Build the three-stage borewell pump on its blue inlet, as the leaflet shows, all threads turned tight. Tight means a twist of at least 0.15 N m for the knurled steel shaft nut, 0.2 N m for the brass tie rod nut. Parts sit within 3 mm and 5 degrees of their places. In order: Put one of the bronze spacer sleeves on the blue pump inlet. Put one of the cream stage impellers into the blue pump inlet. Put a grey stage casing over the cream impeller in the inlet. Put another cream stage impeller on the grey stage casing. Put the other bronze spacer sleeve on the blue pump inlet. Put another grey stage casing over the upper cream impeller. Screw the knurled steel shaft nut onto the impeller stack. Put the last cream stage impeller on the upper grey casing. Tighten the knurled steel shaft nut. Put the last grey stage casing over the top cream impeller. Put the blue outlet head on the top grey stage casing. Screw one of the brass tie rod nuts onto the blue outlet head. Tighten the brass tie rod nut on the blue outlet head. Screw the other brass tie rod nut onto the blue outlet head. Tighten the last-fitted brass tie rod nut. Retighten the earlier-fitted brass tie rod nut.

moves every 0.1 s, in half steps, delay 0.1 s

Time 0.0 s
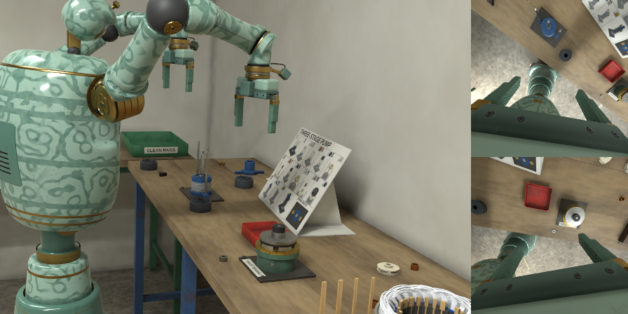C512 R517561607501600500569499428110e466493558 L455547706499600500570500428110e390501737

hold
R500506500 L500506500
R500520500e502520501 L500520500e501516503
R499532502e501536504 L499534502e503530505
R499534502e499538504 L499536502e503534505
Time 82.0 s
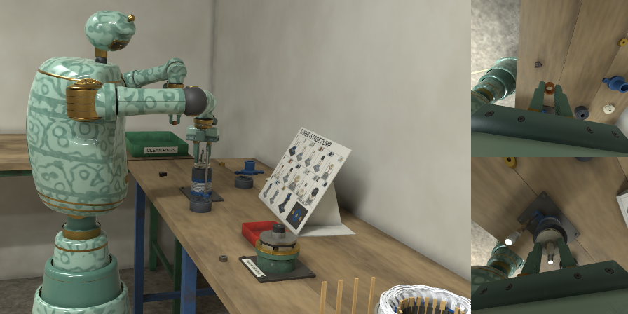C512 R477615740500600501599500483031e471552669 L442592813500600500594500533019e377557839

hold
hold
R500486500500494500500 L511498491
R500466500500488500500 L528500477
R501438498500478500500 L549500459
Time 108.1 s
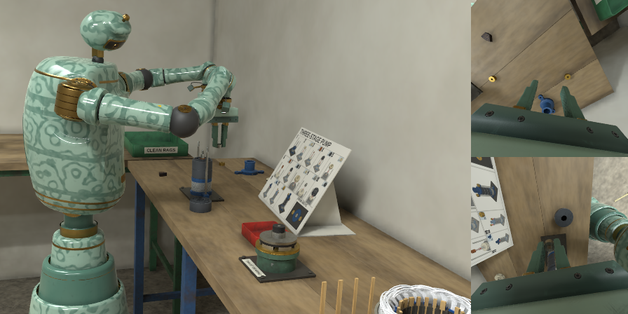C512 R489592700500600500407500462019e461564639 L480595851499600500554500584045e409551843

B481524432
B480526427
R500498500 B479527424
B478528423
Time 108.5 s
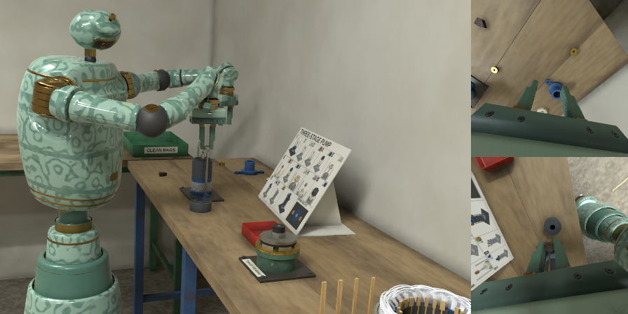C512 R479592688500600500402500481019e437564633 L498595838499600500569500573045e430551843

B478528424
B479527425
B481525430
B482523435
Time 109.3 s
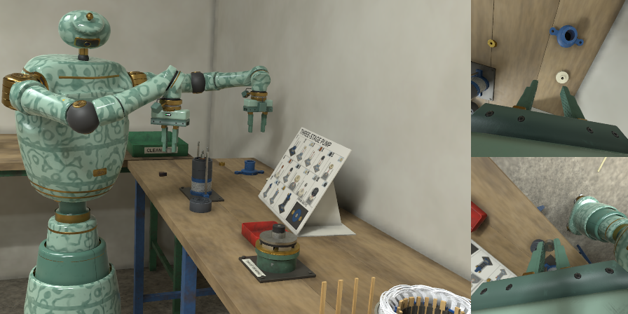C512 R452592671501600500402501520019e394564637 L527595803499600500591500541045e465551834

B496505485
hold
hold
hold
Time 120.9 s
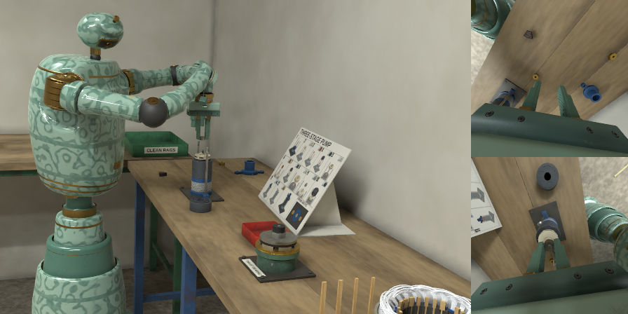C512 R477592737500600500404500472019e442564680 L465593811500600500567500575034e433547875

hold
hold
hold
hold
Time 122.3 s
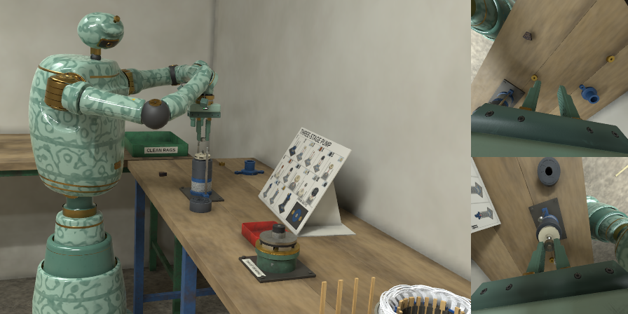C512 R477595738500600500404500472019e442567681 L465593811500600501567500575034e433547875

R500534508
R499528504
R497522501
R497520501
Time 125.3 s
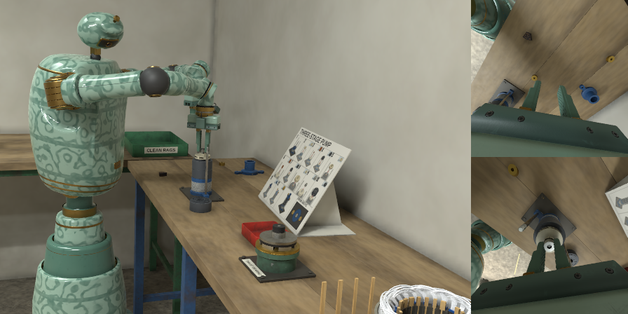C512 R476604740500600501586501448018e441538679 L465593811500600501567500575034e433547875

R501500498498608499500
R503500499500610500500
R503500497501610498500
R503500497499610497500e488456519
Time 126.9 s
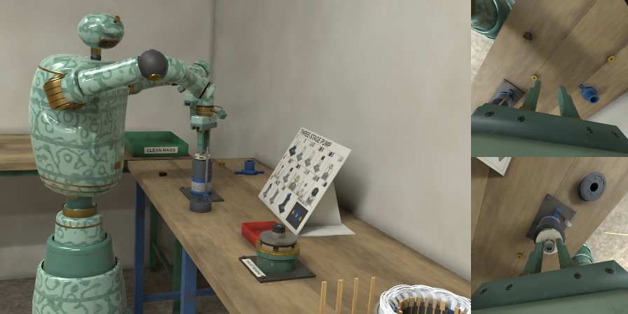C512 R477604740500600501474501403027e439530682 L465593811500600500567500575034e433547875

R500500500500390500500
R500500500500390500500
R497500501500388500500
R497500501500390500500
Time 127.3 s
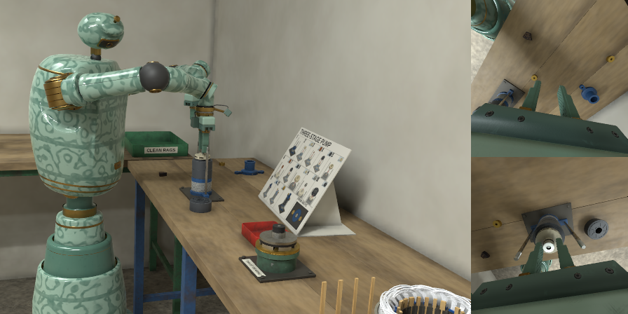C512 R477604740500600501554501416027e441539678 L465593811500600500567500575034e433547875

R498500499498390499500
R498500499498390499500
R497500501499390502500
R497500501499390502500
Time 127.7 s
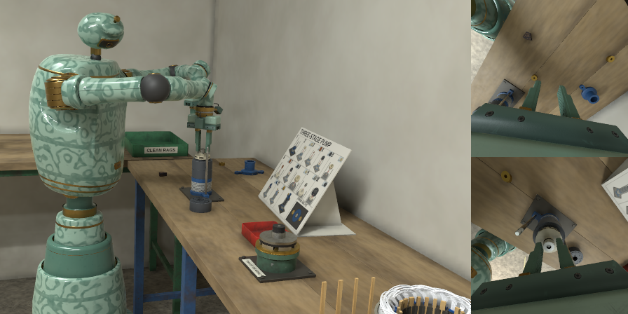C512 R477604740500600500599500484027e442547677 L465593811500600500567500575034e433547875

R500500500500390500500
R500500500500390500500
R497500501500390500500
R497500501500388500500
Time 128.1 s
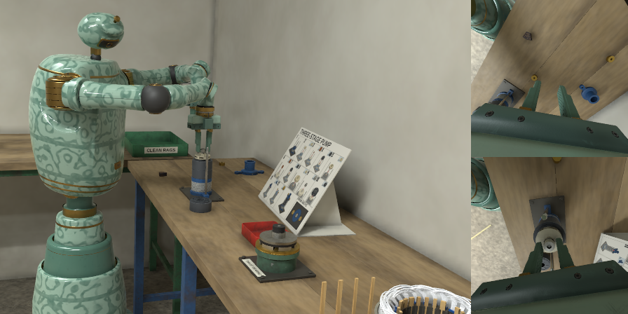C512 R477604740500600500578500562027e442555677 L465593811500600500567500575034e433547875

R498498499500388500500
R500498500500390500500
R499500502500390500500
R497500501500390500500
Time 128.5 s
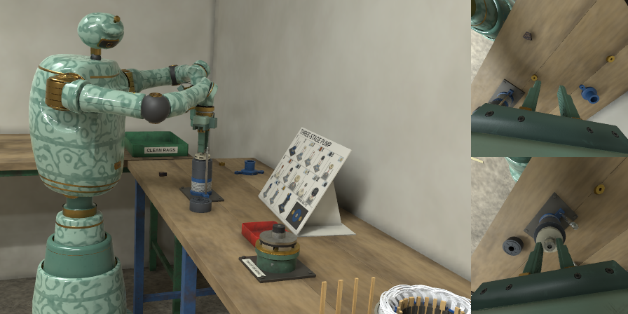C512 R477604740500600500506500600027e442562678 L465593811500600500567500575034e433547875

R498500499500390500500e496542511
R498500499500390500500
R497500501500390500500
R499498502500388500500e497522510
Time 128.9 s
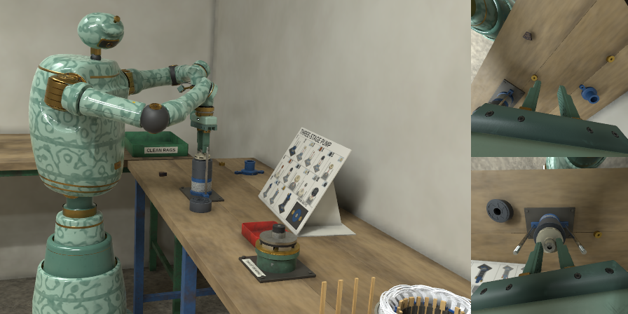C512 R477604740500600500423500563027e441570681 L465593811500600501567500575034e433547875

R500500500500390500500e498510506
R498500499500390500500
R498498499500390500500
R498500499500398500500
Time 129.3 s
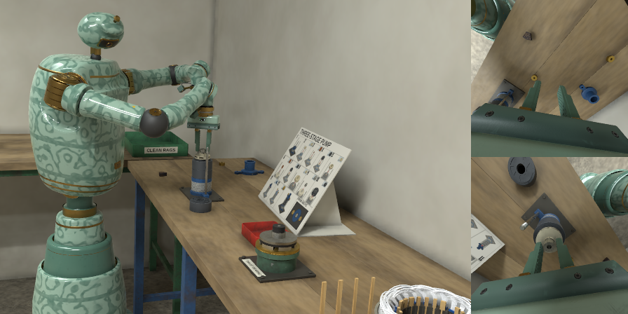C512 R477604740500600500400500496027e440574683 L465593811500600501567500575034e433547875

R499500502500436500500
R499500502500476500500
hold
hold
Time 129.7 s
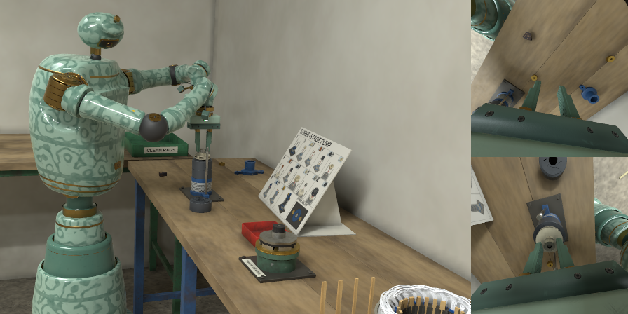C512 R477604740500600500406500467027e440576684 L465593811500600500567500575034e433547875

R498498499500502500473
hold
hold
hold
R498498499500508500500
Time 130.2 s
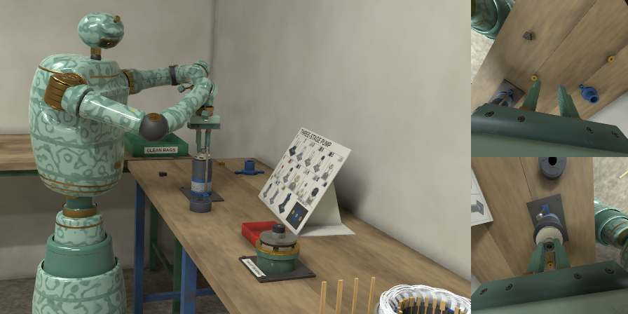C512 R477604740500600500405500468019e440576684 L465593811500600500567500575034e433547875

R499498497500546500500
R499498497500588500500
R499498497498608499500
R499498497498610499500
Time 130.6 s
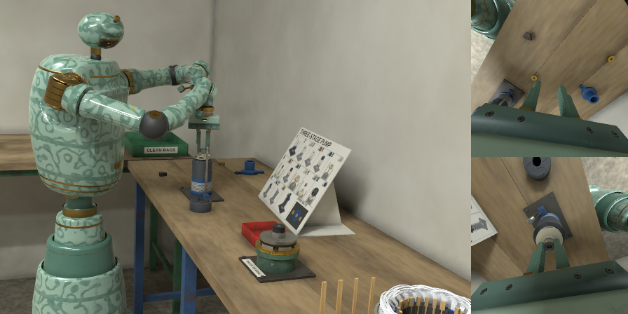C512 R477604740500600501401500511018e441571681 L465593811500600500567500575034e433547875

R498498499500612500500e504466487
R499498497500612500500
R498498499500610500500
R496498499500610500500
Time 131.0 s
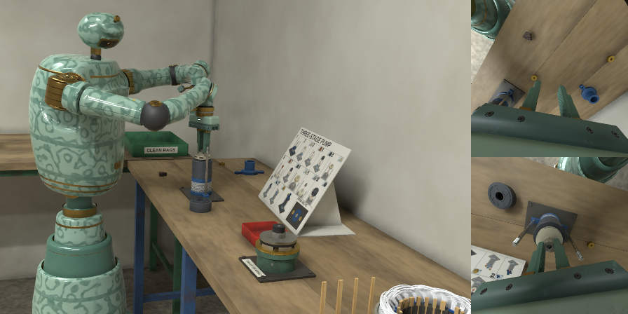C512 R477604740500600500441500581018e442563679 L465593811500600500567500575034e433547875

R496498499500612500500
R496498499500612500500
R496498499500610500500
R496498499499610502500
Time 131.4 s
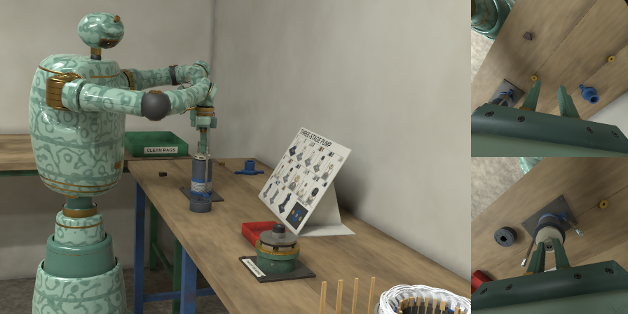C512 R477604740500600501521499598018e442555677 L465593811500600501567500575034e433547875

R498498499499610502500
R498498499500610500500
R498498499498612499500
R498498499500610500500
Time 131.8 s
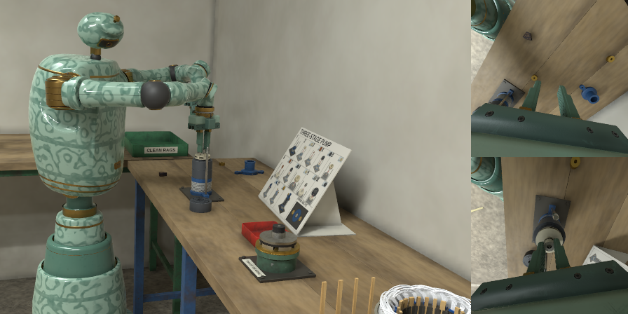C512 R477604740500600501586500550018e442546677 L465593811500600501567500575034e433547875

R498498499500610500500
R500498500500610500500
R500498500500610500500
R500498500500610500500
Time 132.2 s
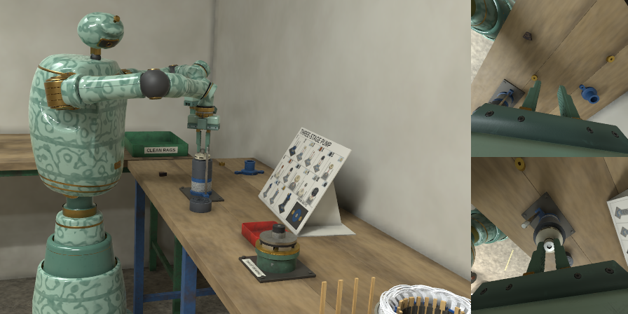C512 R476604740500600501595501470018e441539678 L465593811500600501567500575034e433547875

R503498499498612499500
R503498499498610499500
R503498499499610497500
R503498497499610497500
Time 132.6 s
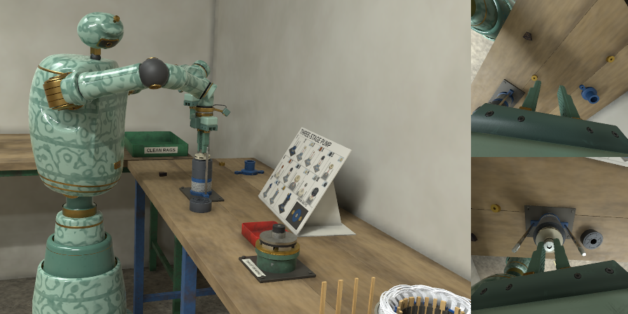C512 R476605740499600501542501409018e439531682 L465593811500600501567500575034e433547875

R503498497499610497500
R504498495499610497500
R504498495499610497500e492476512
R504498495499602497510e497494501
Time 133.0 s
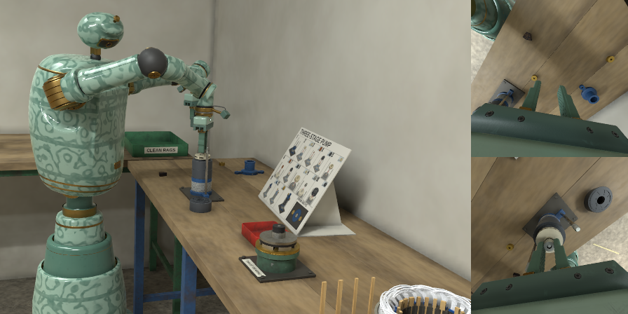C512 R476605740499600501452501412018e438524685 L465593811500600500566500575034e433547875

R504498495499564497509
R504498495499524497500
hold
R497498501500492500500
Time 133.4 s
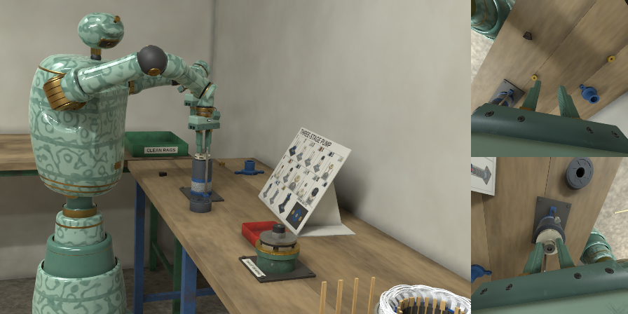C512 R477605739500600501428501431027e438524685 L465593811500600501567500575034e433547875

R497498501500452500500
R500500500499410502500
R498500499499392502500
R497500501500390500500
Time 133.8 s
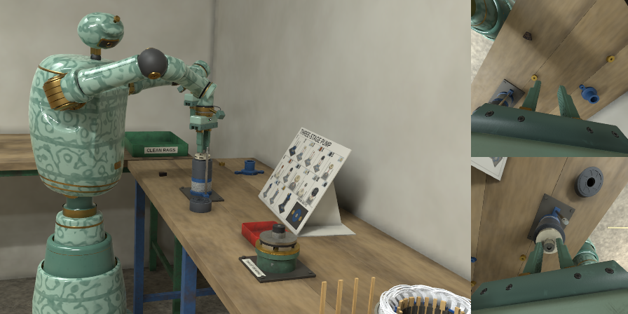C512 R477604740500600500466500406027e439530682 L465593811500600500567500575034e433547875

R497500501500390500500
R498500499500390500500
R500500500500390500500
R500500500500390500500
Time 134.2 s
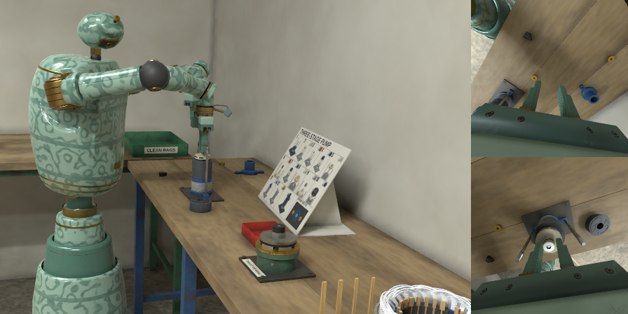C512 R477604740500600501547501411027e441539678 L465593811500600500567500575034e433547875

R497500501498388499500
R497500501498390499500
R498500499499390502500
R500500500499390502500
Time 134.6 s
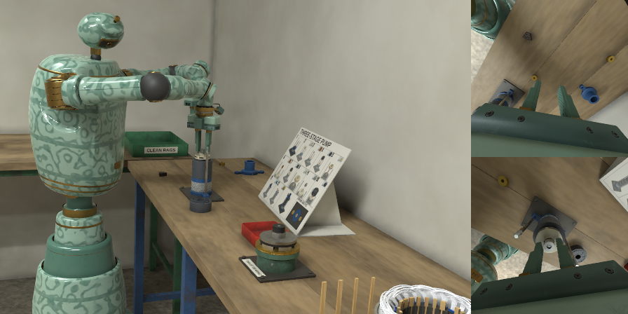C512 R477604740500600500597500475027e442547677 L465593811500600500567500575034e433547875

R499500502500390500500
R497498501500390500500
R497498501500388500500
R498500499500388500500
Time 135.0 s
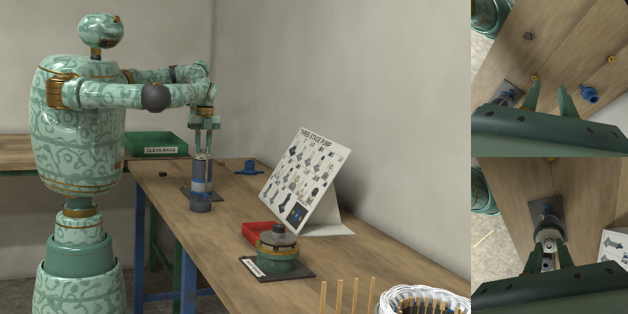C512 R477604740500600500583500555027e442555677 L465593811500600500567500575034e433547875

R498500499500390500500
R497500501500390500500
R499500502500390500500
R499498502500390500500
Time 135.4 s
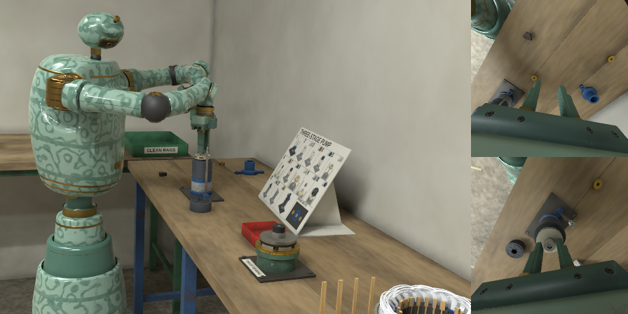C512 R477604740500600500504500600027e442562678 L465593811500600500567500575034e433547875

R498498499500390500500e496540511
R498500499500390500500
R498500499500390500500
R499500502500390500500e497522510
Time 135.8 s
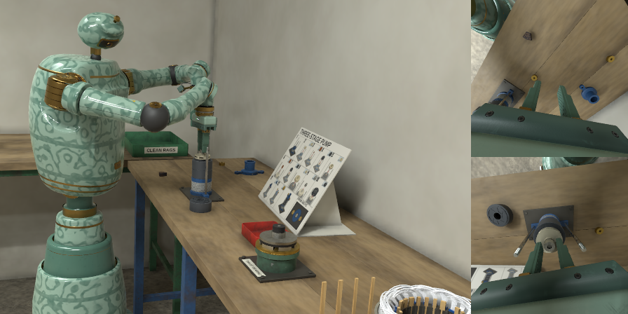C512 R477604740500600500429500570027e441570681 L465593811500600500567500575034e433547875

R499500502500390500500e498510506
R500498500500390500500
R498498499500390500500
R498500499500396500500
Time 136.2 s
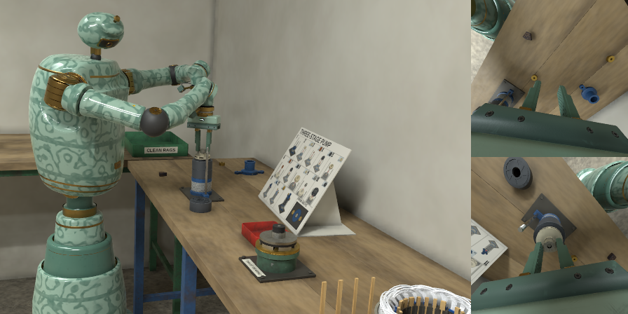C512 R477604740500600500400500494027e440574683 L465593811500600500567500575034e433547875

R498500499500436500500
R498500499500478500500
hold
hold
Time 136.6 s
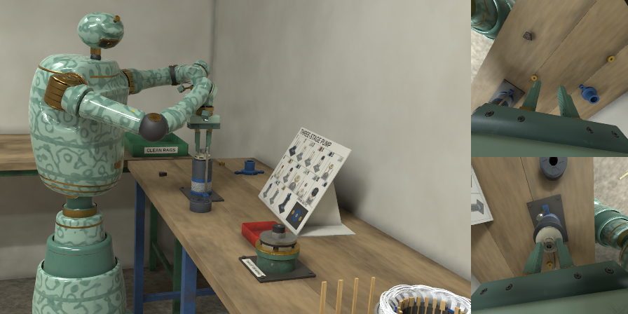C512 R477604740500600500406501466027e440576684 L465593811500600500567500575034e433547875

R500500500500500500473
hold
hold
hold
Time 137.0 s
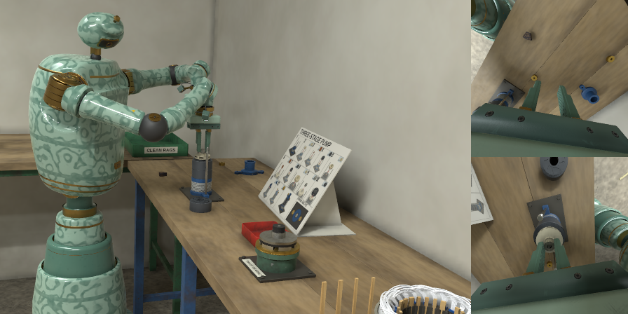C512 R477604740500600500406500466019e440576684 L465593811500600500567500575034e433547875

R498498499500508500500
R498498499500546500500
R498498499500588500500
R498498499500608500500
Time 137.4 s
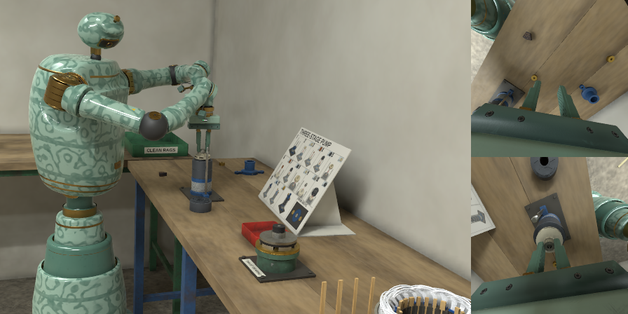C512 R477604740500600501400500499019e440573682 L465593811500600501567500575034e433547875

R498498499500612500500
R498498499500612500500
R498498499498612499500e505466491
R498498499497612501500
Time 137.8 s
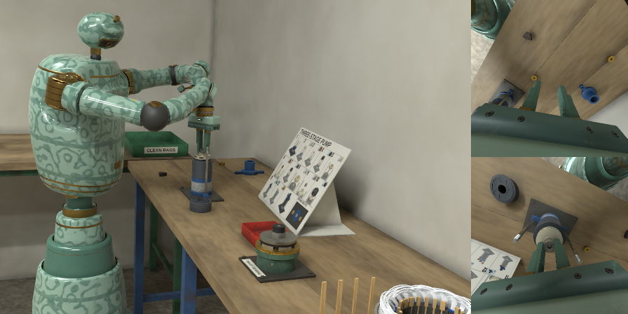C512 R477604740501600500432500573019e442565679 L465593811500600501567500575034e433547875

R498498499500612500500
R498498499500610500500
R498498499500610500500
R498498499500610500500
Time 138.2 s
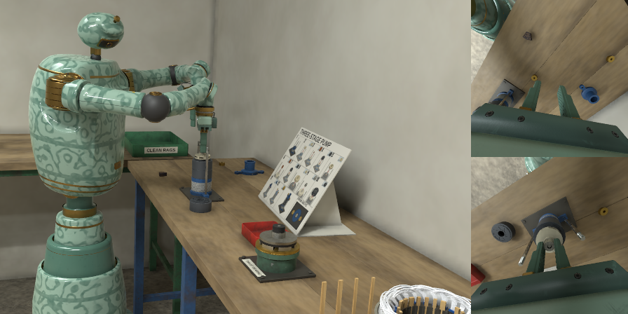C512 R477604740500600500509500600019e442557677 L465593811500600501567500575034e433547875

R498498499500610500500
R498498499500612500500
R498498499500610500500
R498498499500610500500
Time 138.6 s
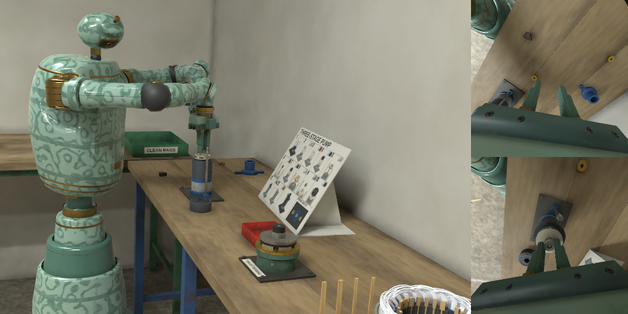C512 R477604740500600501580500560019e442549677 L465593811500600501567500575034e433547875

R498498499500610500500
R500498500498610499500
R500498500498612499500
R501498498500610500500
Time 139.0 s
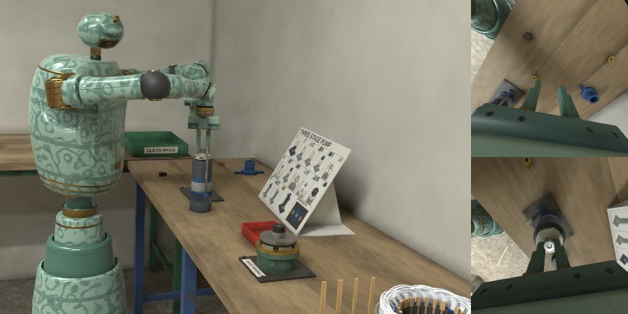C512 R476604740500600500598500481019e441541678 L465593811500600501567500575034e433547875

R501498498501610498500
R501498498499610497500
R501498498498610499500
R503498499500610500500
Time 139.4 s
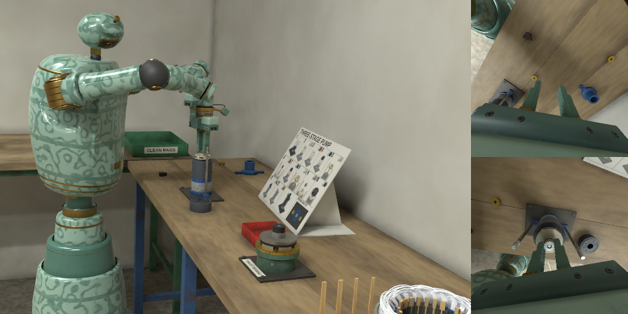C512 R476605740500600501552501415019e440533681 L465593811500600501567500575034e433547875

R503498497501610498500
R503498497499610497500
R503498497499612497500
R504498495499612497500e493478510
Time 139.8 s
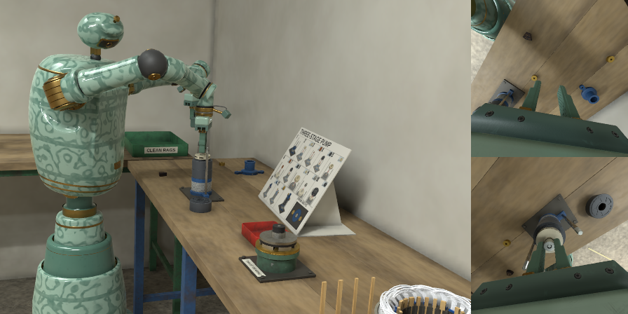C512 R476605740500600501471501404019e438525685 L465593811500600500567500575034e433547875

R504498495499602497510e497492503
R504498495498564499508
hold
hold
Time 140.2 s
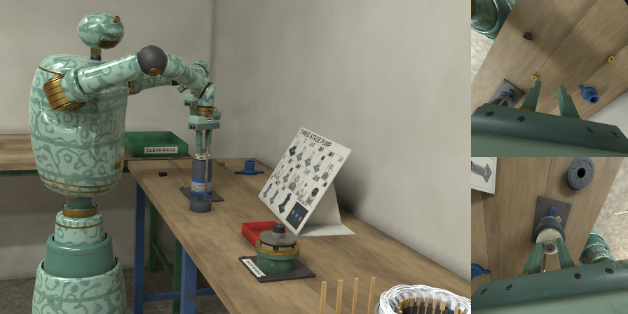C512 R477604740500600500429500430027e438524685 L465593811500600501567500575034e433547875

hold
R497502501501500498500
R498504499500492500500
R498504499500454500500
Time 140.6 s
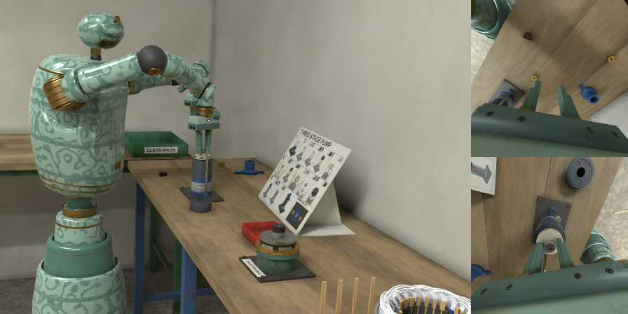C512 R477605740500600500431500428027e438524685 L465593811500600500567500575034e433547875

R499500502500412500500
R498500499499392502500
R498500499499390502500
R498500499500390500500
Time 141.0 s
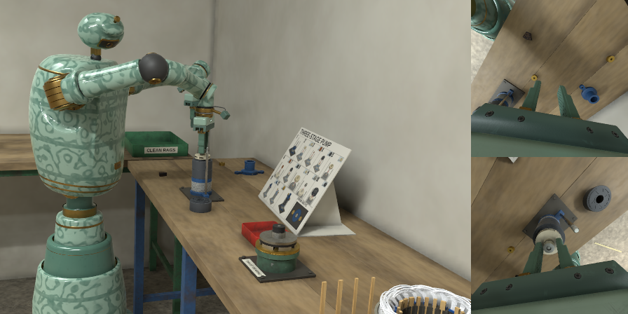C512 R477605740500600500497500400027e440532681 L465593811500600500567500575034e433547875

R500500500500390500500
R499500502500390500500
R497500501500390500500
R498500499499390502500
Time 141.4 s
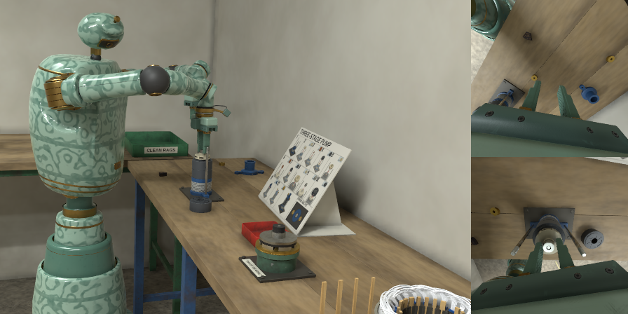C512 R477605740500600501579500439027e441541678 L465593811500600500567500575034e433547875

R498500499499388502500
R499500502500388500500
R497500501500390500500
R498498499500390500500
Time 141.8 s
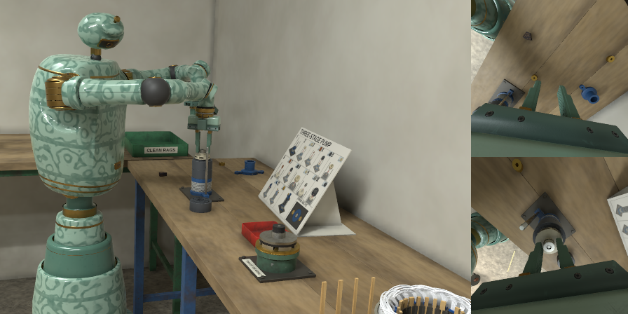C512 R477605740499600500598501518027e442549677 L465593811500600500567500575034e433547875

R498498499500390500500
R497500501500390500500
R499500502500390500500
R500500500500390500500
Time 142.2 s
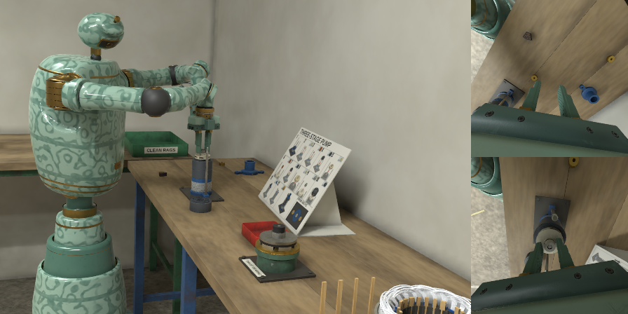C512 R477605740500600500562500579027e442557677 L465593811500600500567500575034e433547875

R498500499500390500500
R497500501500390500500
R497498501500388500500
R499498502500388500500
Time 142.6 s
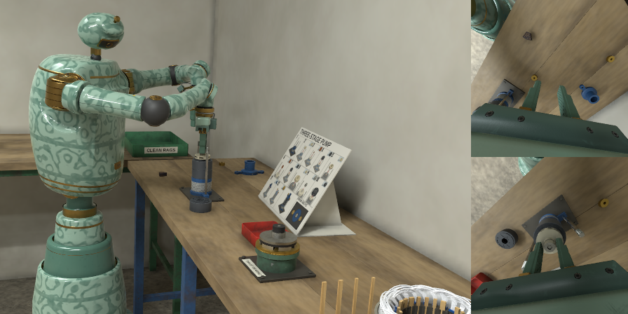C512 R477605740500600500483500598027e442564679 L465593811500600500567500575034e433547875

R500500500500390500500e494540513
R498500499500390500500
R497500501500390500500
R497500501500390500500e498520508
